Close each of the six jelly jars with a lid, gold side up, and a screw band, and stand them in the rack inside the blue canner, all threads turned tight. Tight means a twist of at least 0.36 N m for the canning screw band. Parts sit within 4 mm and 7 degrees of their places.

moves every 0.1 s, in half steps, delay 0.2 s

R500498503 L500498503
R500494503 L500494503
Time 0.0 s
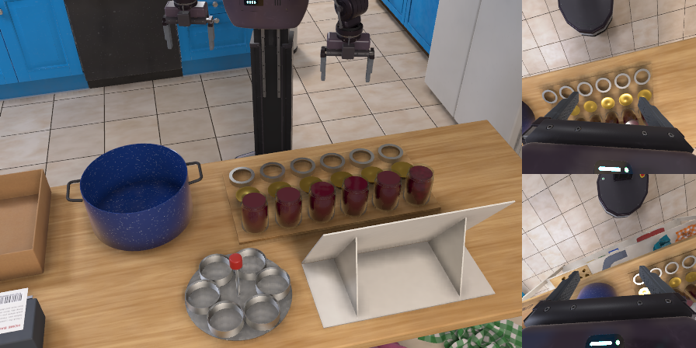C541 R445701619500600500599500489110e401629680 L552713591500600500599500489110e590635656

R500482503e503484495 L500482503e493484495
R500468503e503468495 L500466503e495468494
R501454504e505458496 L500452503e493458495
R499448506e506456498 L501448504e492458496
R500452503e505458496 L500454503e493460495
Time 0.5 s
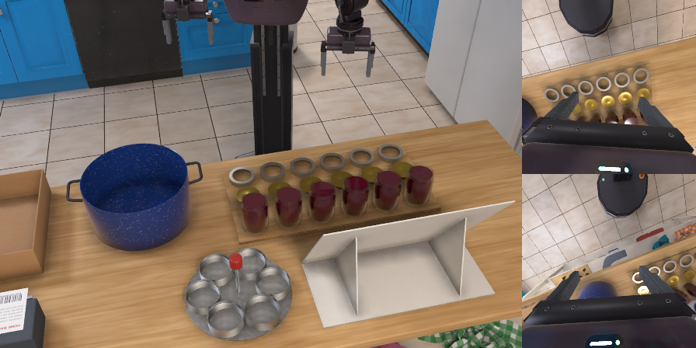C541 R444696619500600500599500489110e401626681 L552708590500600500599500489110e590631656

R501458502e505460493 L500458503e493460495
R500460500e505460493 L498458501e493460495
R498460501e503460495 L498460501e495462494
R500460503e502460496 L500460503e495462494
R501464504e501462494 L501464504e496462495
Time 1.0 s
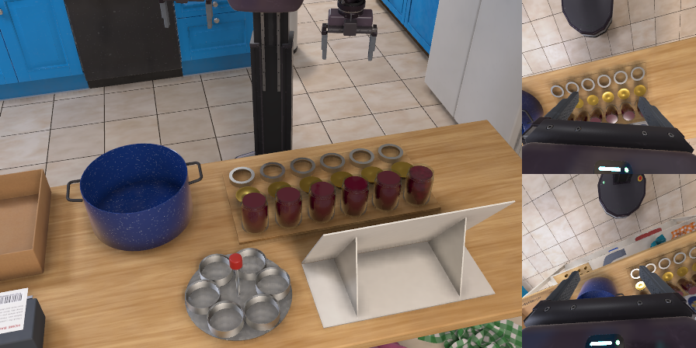C541 R445683619500600500599500489110e402614681 L552695590500600500599500489110e590619656

R501474504e499468493 L501474504e498468494
L500488503
hold
hold
R498496501
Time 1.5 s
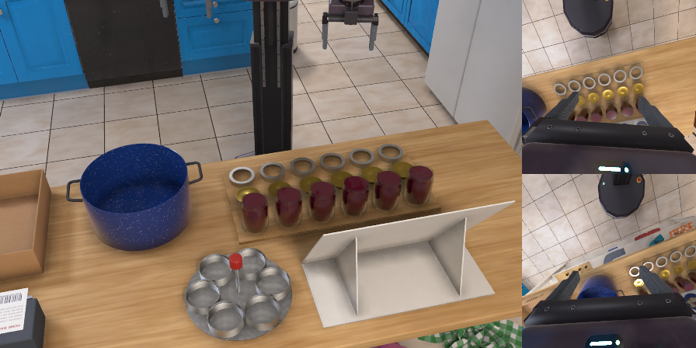C541 R445677619500600500599500489110e401605680 L552689591500600500599500489110e590611655

hold
hold
B505501504
B512502510
B520504516
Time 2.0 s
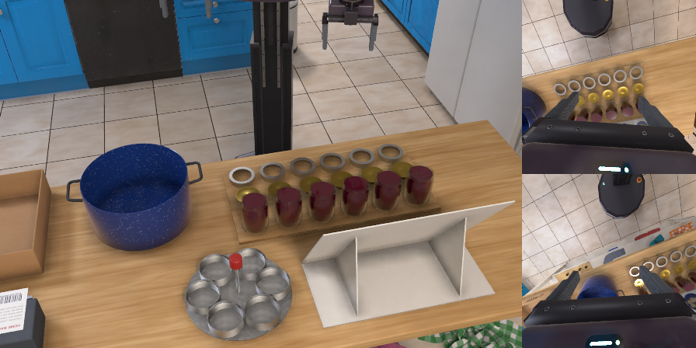C541 R445677619500600500599500489110e401605680 L552689590500600500599500489110e590611656

B526506521
R503502495 B533507526
B538508531
B541509534
B543510536
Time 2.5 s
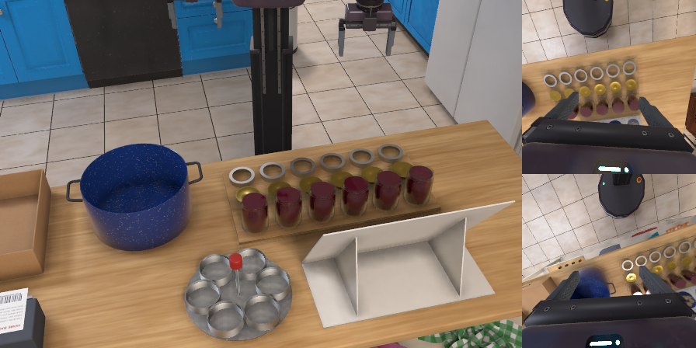C541 R454677601500600500600500497110e406605662 L564689580500600500600500497110e595611649

B544510536
B544509536
B542509534
L498498504 B538508531
B533507528
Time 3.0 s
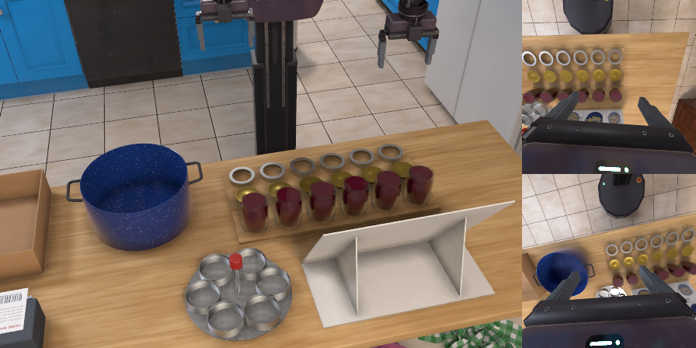C541 R476677571500600500599500511110e419605626 L587689566500600500599500511110e609611639

B528506523
B522505518
B514503512
B506501505
hold
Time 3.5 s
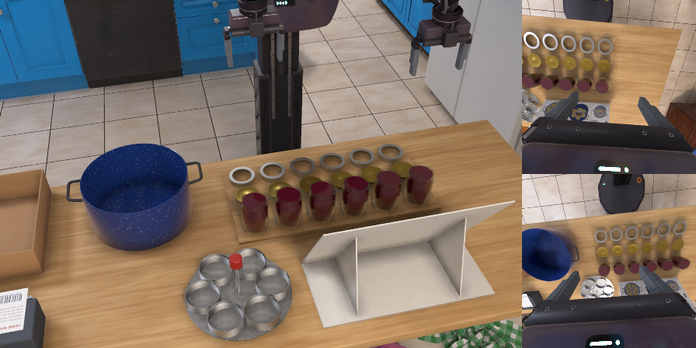C541 R493677554500600500598500520110e431605601 L604689559500600500598500520110e620611633

hold
hold
hold
hold
hold
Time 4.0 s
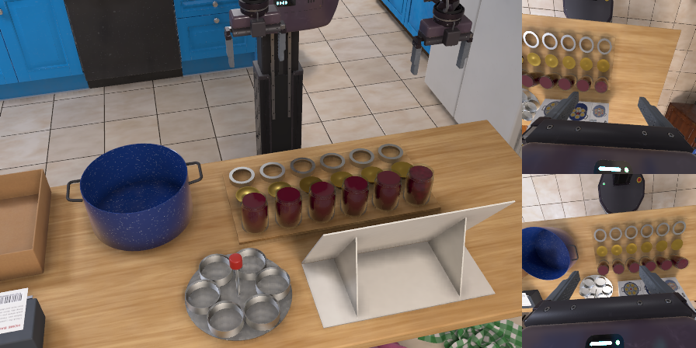C541 R492676554500600500598500520110e433605599 L604688559500600500598500520110e620611633

hold
hold
hold
hold
R497500500
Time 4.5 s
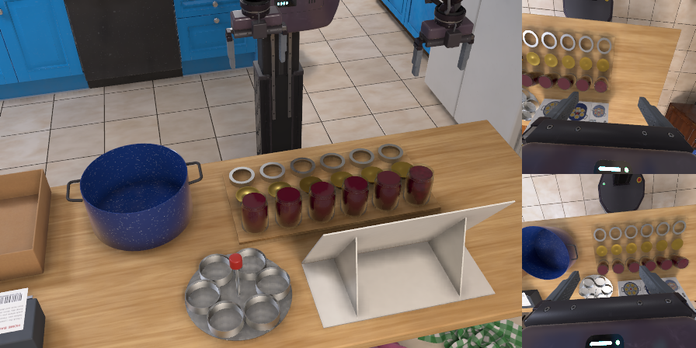C541 R493677553500600500598500520110e433605599 L604689559500600500598500520110e620611632

R493498495497500500500
R487496493
R477492487493498498500
R468490482490498497500e482496516
R460490478489498499500e482494522
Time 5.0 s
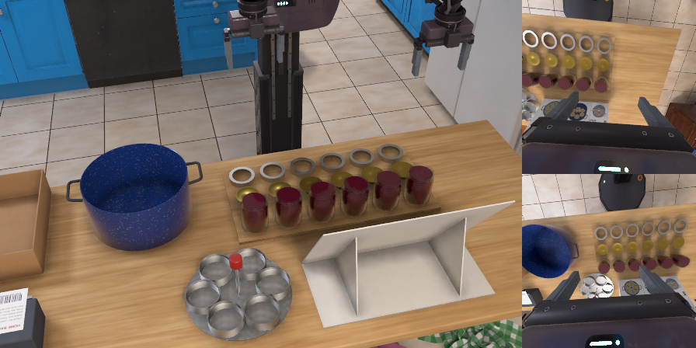C541 R491676552500600498598500520110e432605599 L604689559500600500598500520110e620611632

R455486475488496497500e476496524
R446486471485496497500e468500528
R441486468482496496500e464502531
R437486468481494495500e460506537
R432486469481494495500e457510539
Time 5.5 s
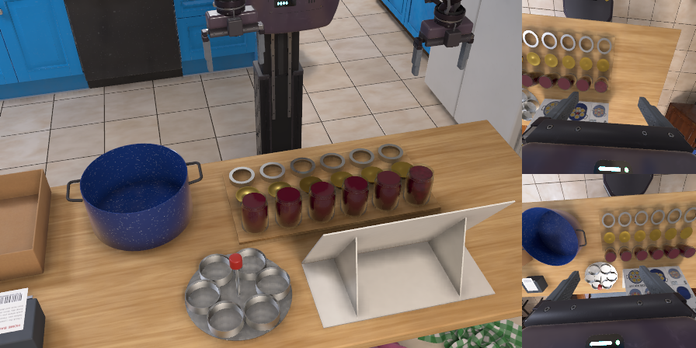C541 R479673544503599486597500523110e424605606 L604689559500600500598500520110e620611632

R429488472479494493500e454516542
R428490473478492495500e452522543
R428494473475490494500e452530543
R432500475475488494500e451536541
R435506475475484497500e453542540
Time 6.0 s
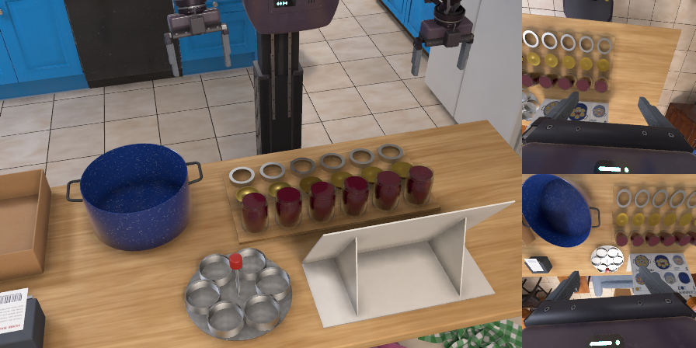C541 R460670535511594468595500530110e411609618 L604689559500600500598500520110e620611632

R439512474473480498500e456550535
R445520475473476501500e458558531
R447526475472470507500e463560524
R453532476473466514500
R460538475472466520500
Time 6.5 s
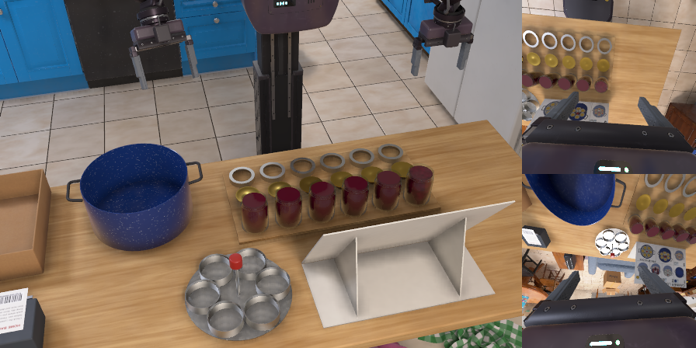C541 R444673528520585451589505545110e397623630 L604689559500600500598500520110e620611632

R469544476474464525500e480558503
R475546479477462529500e487556493
R484548480478462530500e490556487
R494552479479460532500e494554482
R504554479479458535500e495558478
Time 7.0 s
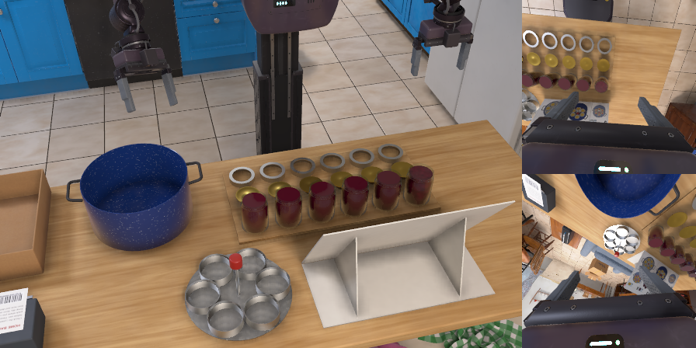C541 R433686519525575438562537570110e390639633 L604689559500600500598500520110e620611632

R515554478480458536500e499560470
R527550476480456539500e504556466
R532550480481456541500e507552464
R539546479481456541500e509548463 Le498502494
R544542478481454541500e511540459
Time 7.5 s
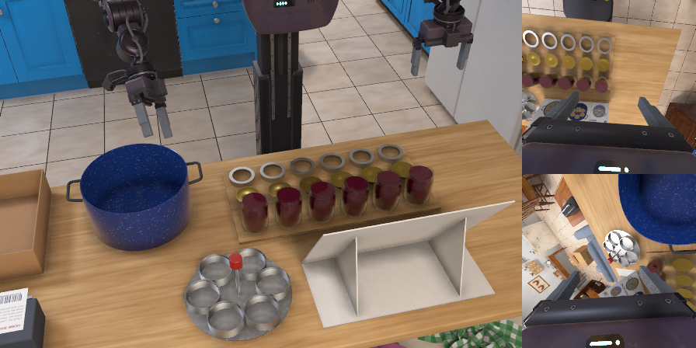C541 R436701512526572435513564576110e389653627 L604689559500600500598500520110e620611632

R550538476479450545500e517536454
R548538480482454545500e518530455
R546534484482456545500e521522455
R545528482482456545500e519518459
R542524485484458544500e522512457
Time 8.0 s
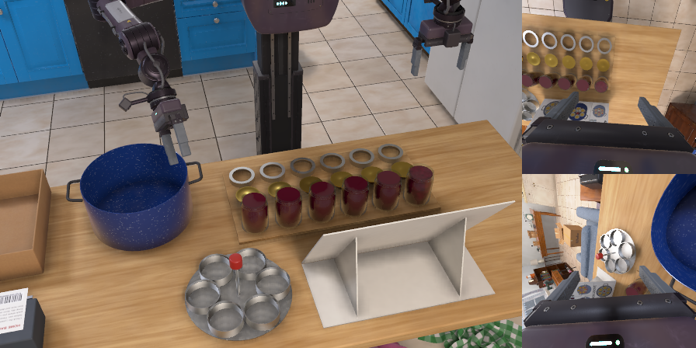C541 R448713505526571434456569557110e392662618 L604689559500600500598500520110e620611632

R538520487486460544500e520512461
R536516487485462542500e521508463
R533516490487464541500e521504465
R530512489487466538500e520498467
R525510490489470537500e522500467
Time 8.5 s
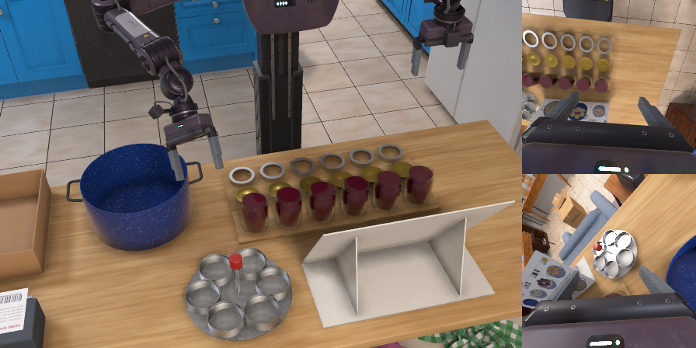C541 R459719501522571434415547523110e397665608 L604689559500600500598500520110e620611632

R521506491489472534500e519500472
R519506492491474530500e520498474
R515504493493478526500e517496476
R513502494493482523500e512494480
R512500496493484521500
